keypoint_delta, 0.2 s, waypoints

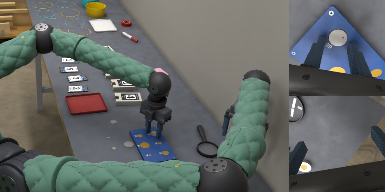R 397 837 1163, 0 100 0, 86 0 -52, 110. L 118 960 1332, 0 100 0, 78 0 -62, 38. Camera 984, 5 52 86, 100 -9 0

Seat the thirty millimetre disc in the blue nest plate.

R500500500500500500500500500 L499497500496500501503501495
